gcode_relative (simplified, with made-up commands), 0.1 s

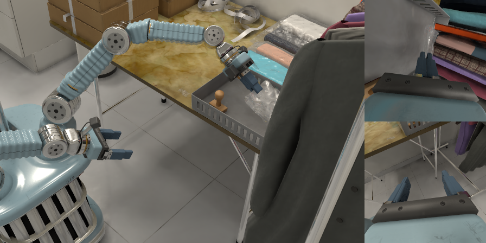R 445 158 763, 30 83 -47, 94 -34 0, 80. L 629 592 830, 84 3 -53, 53 2 84, 5. Camera 1187 -435 1738, -47 56 -68, 74 67 3

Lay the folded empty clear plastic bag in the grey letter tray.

T2 G91 G1 X1.9 Y-0.3 Z-9.9 A0.0 B0.0 C0.0 S0.4
